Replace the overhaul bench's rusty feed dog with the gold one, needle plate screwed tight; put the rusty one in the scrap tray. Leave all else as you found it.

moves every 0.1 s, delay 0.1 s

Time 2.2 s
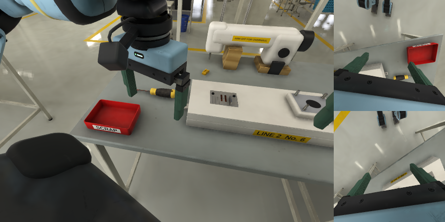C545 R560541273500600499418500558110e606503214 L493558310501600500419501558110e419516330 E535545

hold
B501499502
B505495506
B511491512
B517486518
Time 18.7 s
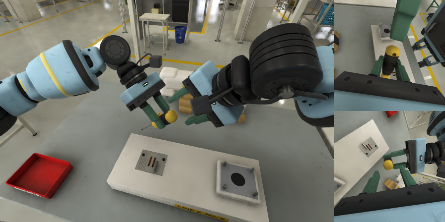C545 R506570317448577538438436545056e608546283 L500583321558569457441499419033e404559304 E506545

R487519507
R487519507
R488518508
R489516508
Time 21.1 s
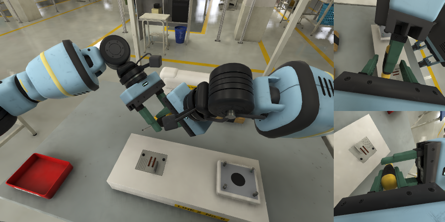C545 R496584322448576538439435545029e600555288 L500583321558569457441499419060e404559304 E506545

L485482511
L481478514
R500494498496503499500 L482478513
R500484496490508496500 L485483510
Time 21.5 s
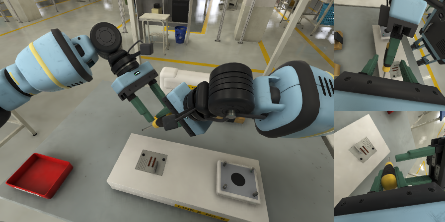C545 R496584322448576538439435545029e600555288 L494576325558569457441499419060e402555304 E506545

R500475493483514492500 L487493506500499499500
R500470490477521488500 L486507501499497498500
R501472487475525486500e461459512 L482521498498496496500
R501479486476527484500e460462508 L477530496497495495500e471518481
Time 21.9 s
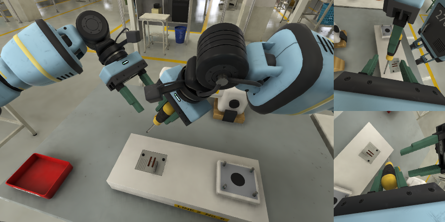C545 R497574319464589527445456571029e590544292 L488573328560568458443500418060e398555302 E506545

R501490487479526483500 L473535495497494494500e468519477
R501497489484523485500 L471535495497493493500
R502505492489517489500 L472536495496493494500
R501508496495509494500 L473533496497494494500
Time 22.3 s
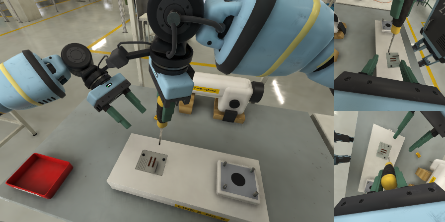C545 R497569314494600505472494596029e575531295 L477587326570560461450501413060e385563293 E506545

R501511499498503497500 L478528496497495495500
R500512500 L484520497498496497500
R500510500 L491512498499498498500
L497505499
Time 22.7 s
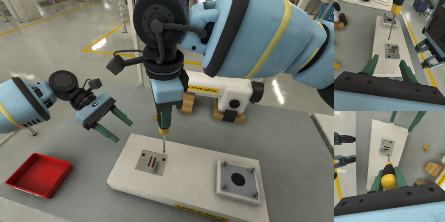C545 R497573313500600500480500598029e572532296 L467599325577553464458500409060e377569284 E506545

hold
L500500500
hold
R500500500500511500500
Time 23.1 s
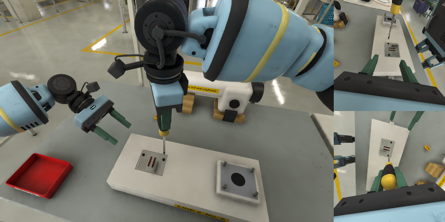C545 R498574313500600500480500598029e572533296 L466601325577552464458500409060e377570283 E506545

R500500500500532500500
R500500500500547501500
R500499500500551501500
R500499500499552501500
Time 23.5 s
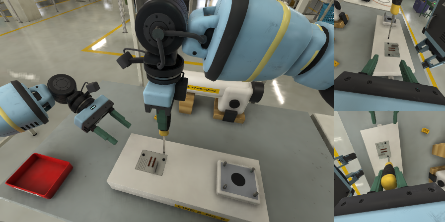C545 R498574313500600500530500595029e572532295 L466601325577552464458500409060e377570283 E506545

R500500500499552500500e500490498
R500500500500552500500
R500499500500552500500
R500499500500552500500
